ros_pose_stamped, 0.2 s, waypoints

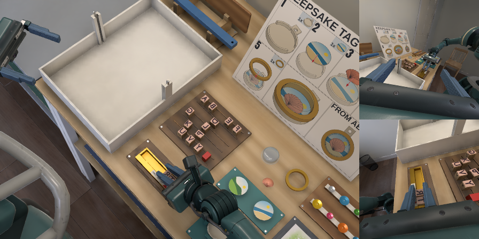R 375 -167 45, 42 68 -59, 85 -53 0, 19. L 491 149 244, -9 -99 -7, -100 9 -1, 110. Base. Camera 10 -278 1092, 44 10 -89, 26 -97 2
right_pose: {position: {x: 0.3748, y: -0.1669, z: 0.0454}, orientation: {x: -0.782, y: -0.432, z: -0.393, w: 0.219}}
right_gripper: {position: 0.0188}
left_pose: {position: {x: 0.4907, y: 0.1489, z: 0.2438}, orientation: {x: 0.491, y: -0.542, z: 0.463, w: 0.500}}
left_gripper: {position: 0.1100}
base: {forward: 0.0000, left: 0.0000, turn_left: 0.000}

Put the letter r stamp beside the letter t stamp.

right_pose: {position: {x: 0.3739, y: -0.1680, z: 0.0409}, orientation: {x: -0.782, y: -0.432, z: -0.393, w: 0.219}}
right_gripper: {position: 0.0000}
left_pose: {position: {x: 0.4906, y: 0.1489, z: 0.2439}, orientation: {x: 0.490, y: -0.543, z: 0.463, w: 0.500}}
